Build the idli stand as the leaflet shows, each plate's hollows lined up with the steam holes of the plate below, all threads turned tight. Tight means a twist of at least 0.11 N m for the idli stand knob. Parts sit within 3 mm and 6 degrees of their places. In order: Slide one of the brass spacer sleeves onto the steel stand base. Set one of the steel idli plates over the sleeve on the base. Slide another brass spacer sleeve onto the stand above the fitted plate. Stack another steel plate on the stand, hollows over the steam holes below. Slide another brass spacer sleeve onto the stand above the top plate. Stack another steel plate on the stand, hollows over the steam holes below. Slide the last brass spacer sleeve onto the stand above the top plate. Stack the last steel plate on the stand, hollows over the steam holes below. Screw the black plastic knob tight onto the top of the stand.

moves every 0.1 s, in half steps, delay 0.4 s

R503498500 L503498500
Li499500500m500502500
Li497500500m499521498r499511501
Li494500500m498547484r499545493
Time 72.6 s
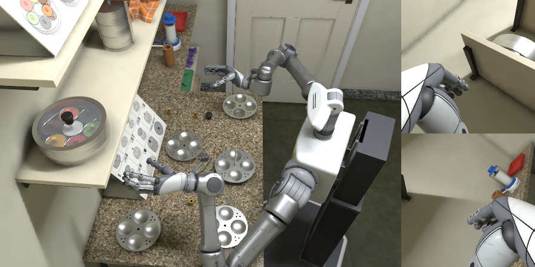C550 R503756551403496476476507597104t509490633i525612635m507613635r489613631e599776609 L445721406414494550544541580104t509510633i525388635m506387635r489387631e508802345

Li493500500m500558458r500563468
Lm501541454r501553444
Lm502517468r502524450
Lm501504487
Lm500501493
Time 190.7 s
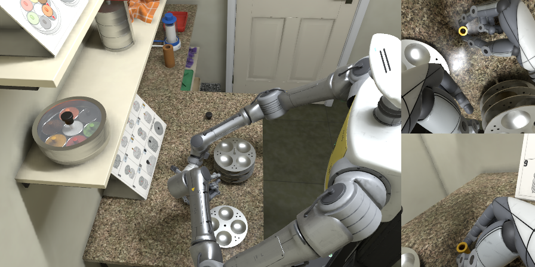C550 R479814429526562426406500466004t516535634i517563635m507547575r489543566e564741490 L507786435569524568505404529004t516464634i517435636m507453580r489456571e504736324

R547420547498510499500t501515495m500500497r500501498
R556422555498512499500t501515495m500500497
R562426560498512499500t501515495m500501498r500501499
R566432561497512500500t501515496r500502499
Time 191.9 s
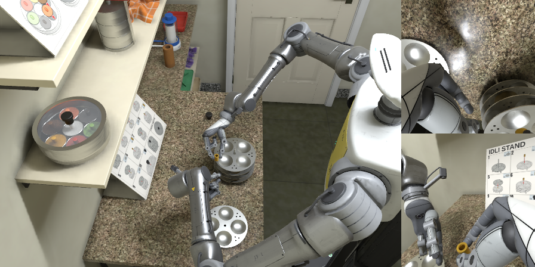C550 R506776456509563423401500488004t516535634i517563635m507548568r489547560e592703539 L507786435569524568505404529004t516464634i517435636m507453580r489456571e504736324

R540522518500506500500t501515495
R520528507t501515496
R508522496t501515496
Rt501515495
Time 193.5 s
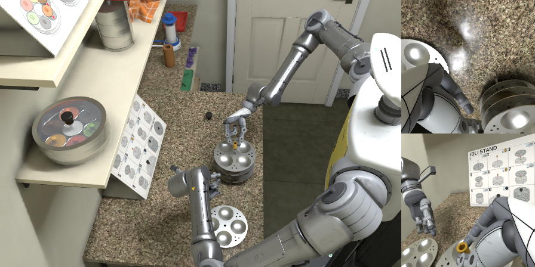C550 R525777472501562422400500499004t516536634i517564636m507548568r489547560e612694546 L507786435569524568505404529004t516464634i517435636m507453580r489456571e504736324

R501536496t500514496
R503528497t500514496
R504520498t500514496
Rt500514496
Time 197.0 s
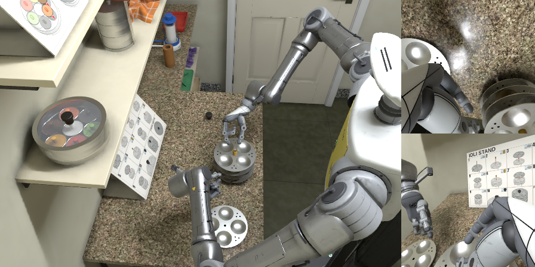C550 R524776473500563422400500500013t515530634i516572636m507546576r489543571e612691547 L507785435569525568506404529006t516465634i517434636m507453580r489456571e504735323

R435482453510514482500 L527484431491530514500
R448518438511514481500 L516490432491534514500
R470548427510514479500 L501500440493534515500
R488564422508512481500 L489508451494532516500
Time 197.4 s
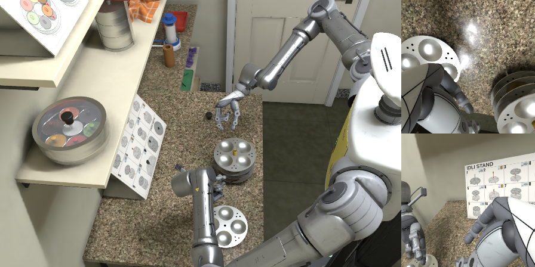C550 R516754474502565424400506503013t515530634i516572636m507546579r489544571e612683548 L512781428574529561510406532006t516465634i517434636m507453580r489456571e503732319

R506574419507510482500 L478514463496530515500
R519574419506510484500 L472518471497526513500
R528572424504508485500 L467522477500524513500
R535570425506508487500e479576456 L463524482500522513500
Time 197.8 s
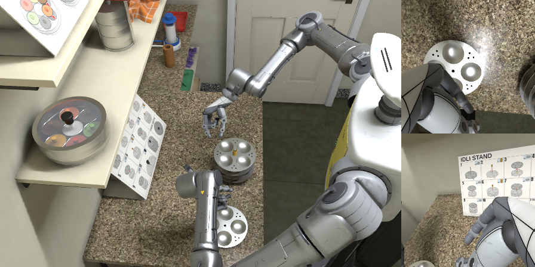C550 R505754465504569428402518512013t515530634i516572636m507547580r489544571e600697543 L516780415581538545525409533006t516465634i517434636m507453580r489456571e501726313

R539570426505506488500e483572455 L461526488501522514500
R545568425503506487500e490572453 L458530491502520513500
R548566428502506488500e499570452 L454532495504518511500
R554566430503506490500 L452532498502516510500
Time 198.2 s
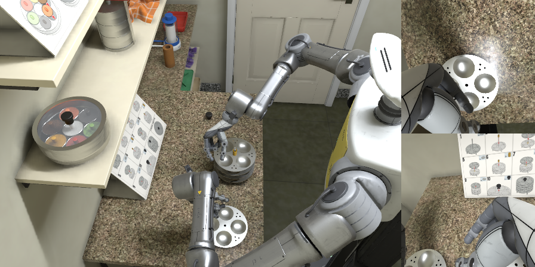C550 R507771447509572431407531521014t515530634i516572636m507547580r489544571e594715535 L510784406584548526542413528006t516465634i517434636m507453580r489456571e499723313

R554564433503504490500 L453536500502516510500
R557562436502504488500 L455538501504514511500
R553556443502504491500 L459538502504512508500
R548550449501502493500e514546462 L465536504504510508500
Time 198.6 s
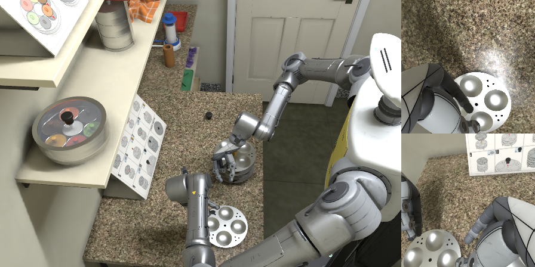C550 R515785432512572432412539526014t515530634i516572636m507547580r489544571e592730526 L501791404582555514552417519006t516465634i517434636m507453580r489456571e498723316

R538544461e512534471 L476536503502508507500
R529538475500502497500e511524478 L486534504502506504500
R517522486e509514486 L495522503
hold
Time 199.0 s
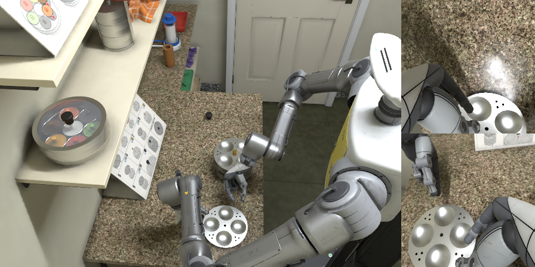C550 R526798419515573433416545529014t515530634i516572636m507547580r489544571e595744515 L491799404580559507558419512006t516465634i517434636m507453580r489456571e497724322

R503500500 L503500500
hold
hold
R503498500
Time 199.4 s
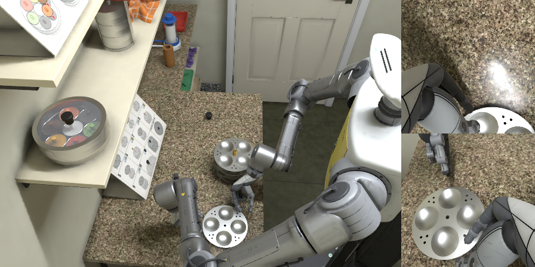C550 R532806413516572433417547530014t515530634i516572636m507547580r489544571e598750510 L487806404579561504560421508006t516465634i517434636m507453580r489456571e497727325

R504498501
R503498503 L503498503
hold
hold
hold
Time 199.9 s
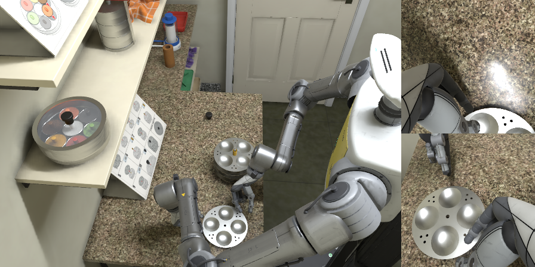C550 R532806412516572433417547530014t515530634i516572636m507547580r489544571e598750510 L487806404579561504561421508006t516465634i517434636m507453580r489456571e497727325

R503512500 L501500498
R503524500 L501502498
R503530500 L501504498
R502530501
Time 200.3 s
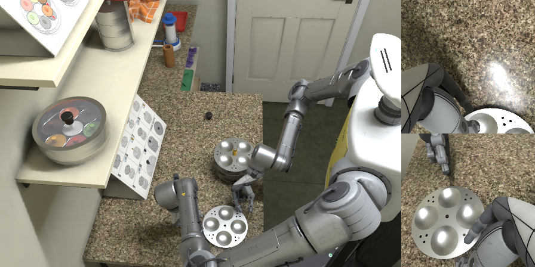C550 R533806413516572433417547530014t515530634i516572636m507547580r489544571e599750510 L487806405579561504561421508006t516465634i517434636m507453580r489456571e497727326

R503524500 L503502500
R503518500
R503510500 L507502498
L513504498
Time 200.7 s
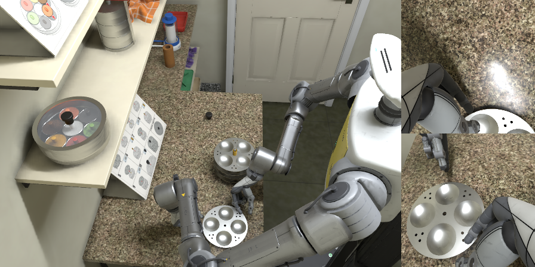C550 R533810413516572433417547530014t515530634i516572636m507547580r489544571e600751509 L487807405579561504561421508006t516465634i517434636m507453580r489456571e497727326

L524512497
Ri499503500 L532516496
Ri499504500 L535520496
Ri498504500 L531516495
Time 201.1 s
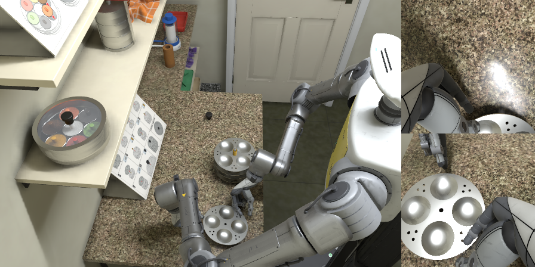C550 R532814413516572433417547530012t515530634i517569635m507547580r489544571e601752508 L487808404579561504561421508006t516465634i517434636m507453580r489456571e498728326

Ri498505501 L520510498
hold
Ri498505501
hold
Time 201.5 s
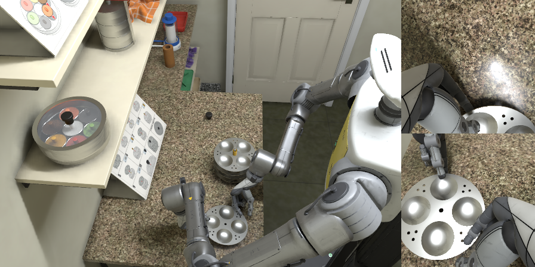C550 R532814413516572433417546530012t515530634i517569635m507547580r489544571e601753508 L493811404579561504561421508006t516465634i517434636m507453580r489456571e500730324

Ri498506501
L501502498503500497500
L500504500504502495500
Ri498507501 L500506500505502494500
L499506502505502494500
L500504500504502495500
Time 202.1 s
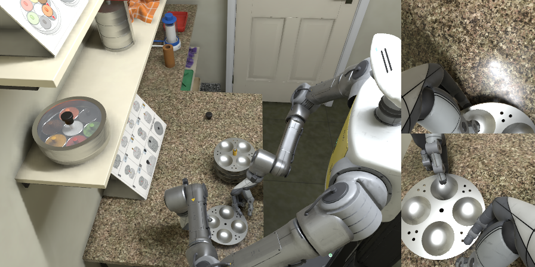C550 R532814413516572433417546530012t515530634i517569635m507547580r489544571e601753508 L495812404579561504561421508006t516465634i517434636m507453580r489456571e501731323

Ri498508501
hold
hold
Ri497508501 Lt500497500i500504500
